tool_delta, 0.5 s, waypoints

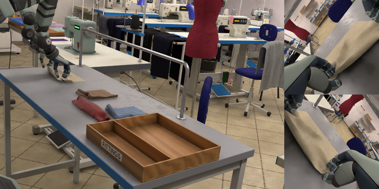R -365 497 1793, 0 100 0, 80 0 61, 17, tips 12 25 105, 18 54 106, 3 54 105, -11 54 102. L -474 492 1946, 0 100 -1, -82 0 -57, 20, tips 12 -23 104, 18 -56 105, 3 -55 105, -10 -56 102. Base. Camera 1354, 3 30 95, 100 -9 0

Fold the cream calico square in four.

R501501485500500500508t500496500i500504500m500504500r500504500 L500498485500500500505t500502500i500498500m500498500r500498500 B500500500
